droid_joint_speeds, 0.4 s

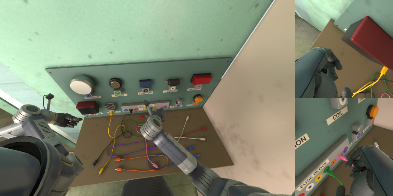R joints -6 17 -51 100 -30 -88 121, 471 36 195, 48 46 -75, 60 -79 -10, 25, tips 16 20 106, 17 74 108, 7 44 74, -10 40 66, -22 39 60. L joints 71 29 -14 79 40 -111 41, 369 450 173, 20 -86 -47, -32 -51 80, 25, tips 16 -19 106, 17 -75 108, 6 -43 74, -10 -41 66, -22 -39 60. Torso joints 740. Base. Camera 109 13 757, 64 9 -76, 15 -99 0

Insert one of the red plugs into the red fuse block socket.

[-0.45, 0.32, 0.04, -1.03, 0.05, 0.14, 0.56, 0.75, 0.000, 0.000, 0.000, 0.000, 0.000, 0.000, 0.000, 0.000, 0.000, 0.000, 0.000, 0.000, 0.000, 0.000, 0.000, -0.18, -0.19, -0.29, 0.40, 0.05, 0.00, -0.51, 0.74, 0.000, 0.000, 0.000, 0.000, 0.000, 0.000, 0.000, 0.000, 0.000, 0.000, 0.000, 0.000, 0.000, 0.000, 0.000, 0.000, 0.000, 0.000, 0.000]
